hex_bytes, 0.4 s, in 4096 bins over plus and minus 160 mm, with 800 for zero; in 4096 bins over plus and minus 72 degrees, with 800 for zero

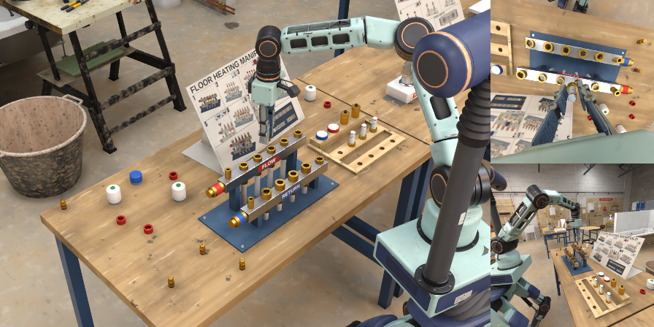R 59 1026 1433, 0 100 0, -35 0 -94, 25. Base. Camera 1253, 0 62 78, 100 0 0

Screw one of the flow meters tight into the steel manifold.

63DA989128027FD5D0FED800800800
